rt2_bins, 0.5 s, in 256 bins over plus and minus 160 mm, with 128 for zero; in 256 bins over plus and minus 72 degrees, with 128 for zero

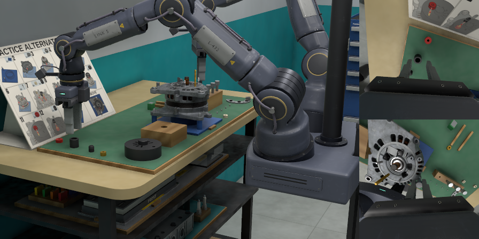R 406 -66 151, 0 0 -100, 57 -82 0, 15. L 590 348 67, 0 0 -100, 20 -98 0, 38. Base. Camera -387 1596 547, 44 -85 -28, -89 -46 1

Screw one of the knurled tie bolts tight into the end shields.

0 128 128 128 128 128 23 255 128 128 128 128 128 128 166 128 128 128
